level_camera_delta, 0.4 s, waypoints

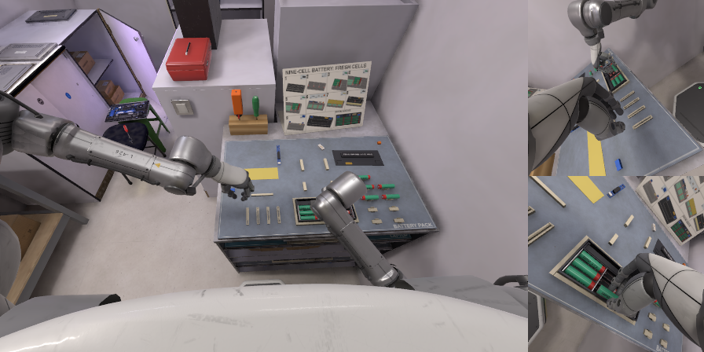R 238 686 291, 18 92 -34, 1 34 94, 12, tips 16 35 134, 25 63 135, 6 63 135, -11 47 60. L -85 604 316, 0 100 0, -100 0 -3, 12, tips 16 -36 134, 25 -65 135, 6 -65 135, -11 -44 71. Base. Camera 751, 0 84 55, 100 0 0

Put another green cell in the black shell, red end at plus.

R502509501500500500488t498513496i499495498m500493497r500499500 L500500500t500499499i500500500r500500499 B500500500
